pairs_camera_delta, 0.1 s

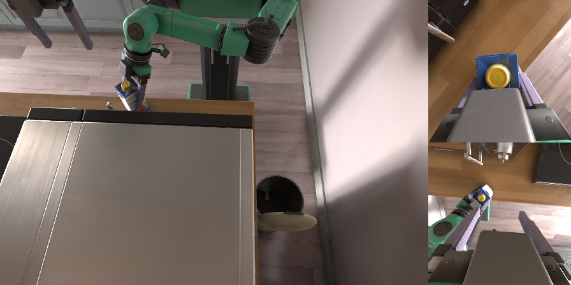R -316 -216 565, 0 41 91, -100 -5 2, 80. L -246 -132 789, -31 64 70, -67 -67 31, 55. Camera 1632, 0 -41 -91

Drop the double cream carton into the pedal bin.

R: position x=+0 y=+0 z=+0 rotation rx=-0.1 ry=-0.1 rz=+0.0 | L: position x=+2 y=-3 z=-4 grip=-3
